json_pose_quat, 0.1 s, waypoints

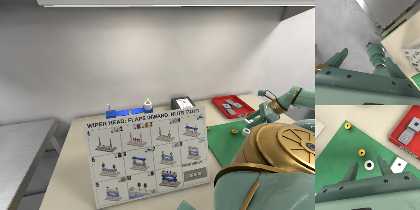R 107 -759 92, 50 12 -86, 23 -97 0, 56. L 424 304 402, 0 0 -100, 0 -100 0, 110. Base. Head -49 35. Camera 105 -66 567, 54 -61 -58, -75 -66 0
{"right": {"position": [0.107, -0.759, 0.092], "rotation": [0.033, -0.957, -0.113, -0.264], "gripper": 0.056}, "left": {"position": [0.424, 0.304, 0.402], "rotation": [0.000, 1.000, 0.000, 0.000], "gripper": 0.110}, "base": [0.000, 0.000, 0.000], "head": [-0.850, 0.619]}

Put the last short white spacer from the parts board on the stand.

{"right": {"position": [0.095, -0.760, 0.089], "rotation": [0.029, -0.959, -0.105, -0.261]}, "head": [-0.848, 0.620]}
